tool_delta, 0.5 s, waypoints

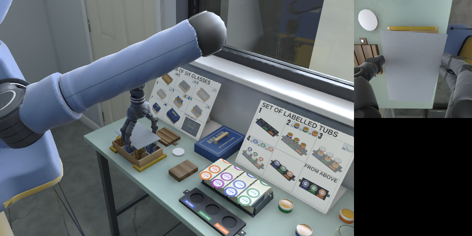R -168 814 1161, 1 100 0, -77 1 -64, 120, tips 0 -73 177, 15 70 179, -15 70 178. Base. Camera 931, -1 53 85, 100 1 0

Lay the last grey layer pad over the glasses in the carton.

R494501516500500494485t500509501i500492501m500492501 B500500500
